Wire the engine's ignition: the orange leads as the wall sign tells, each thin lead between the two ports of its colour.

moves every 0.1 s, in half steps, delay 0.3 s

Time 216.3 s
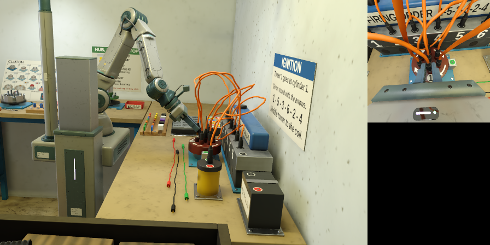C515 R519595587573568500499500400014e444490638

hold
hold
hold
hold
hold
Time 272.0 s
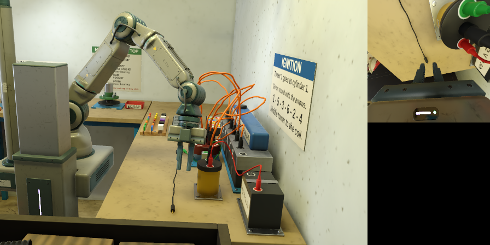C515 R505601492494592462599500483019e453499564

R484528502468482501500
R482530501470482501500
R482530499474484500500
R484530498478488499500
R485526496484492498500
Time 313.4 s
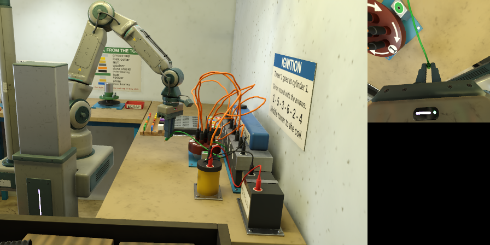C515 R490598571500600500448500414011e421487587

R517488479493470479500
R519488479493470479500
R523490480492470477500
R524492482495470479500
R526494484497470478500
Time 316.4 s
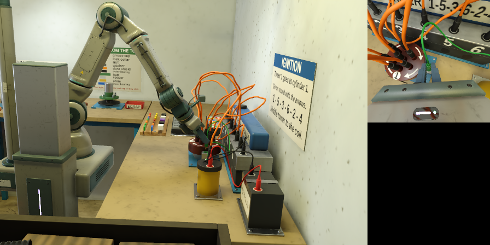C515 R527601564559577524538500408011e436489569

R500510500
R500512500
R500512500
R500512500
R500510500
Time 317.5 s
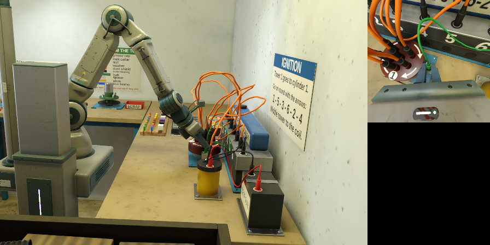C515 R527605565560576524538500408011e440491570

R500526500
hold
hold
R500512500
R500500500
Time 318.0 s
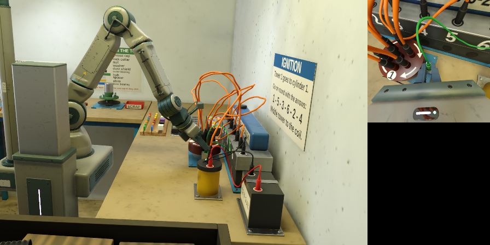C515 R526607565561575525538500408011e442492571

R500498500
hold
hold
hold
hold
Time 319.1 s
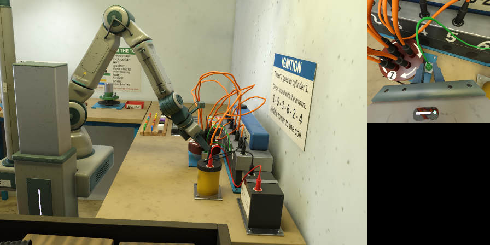C515 R527607565559577524538500408016e441492570

R496496499
R491490497
R483480492
R476472489
R463470485
R451468481500500502500
R435458473499500506500
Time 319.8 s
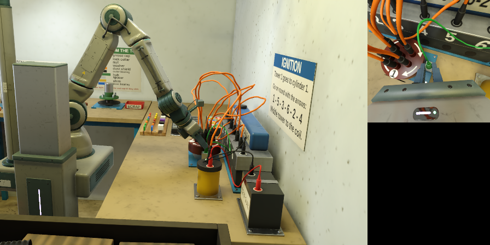C515 R524603564559577524538500408016e436489569

R425444469497500509500
R421438469496500511500
R423436471494498513540
R427434471494498515540
R428430468492500517540e392498480
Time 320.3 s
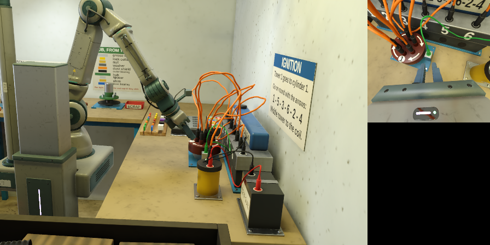C515 R508592557556579523538500407016e412482562

R433432470492502517540
R439438473492502517540
R452452479494500515513
R467464485496500511500
R483480492497500507500
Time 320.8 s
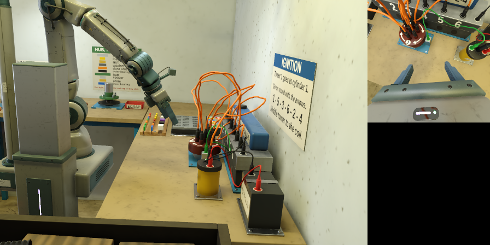C515 R489573550545587518538500407108e385481557

hold
hold
hold
hold
hold
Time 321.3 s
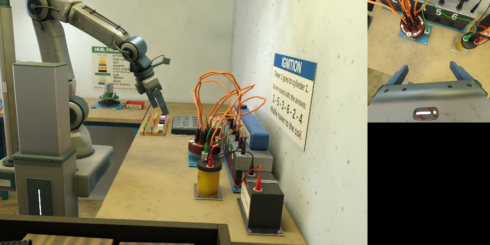C515 R483567547539591516538500407109e380482557

hold
hold
hold
hold
hold
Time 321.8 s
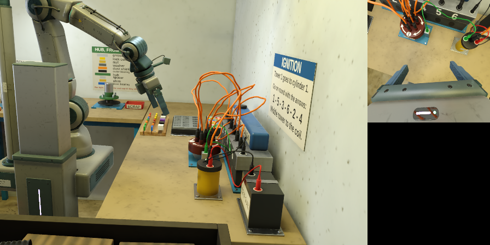C515 R483567547539591516538500407109e380482557

hold
hold
hold
hold
hold
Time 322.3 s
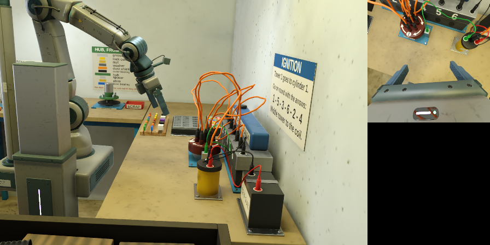C515 R483567547539591516538500407109e380482557

done
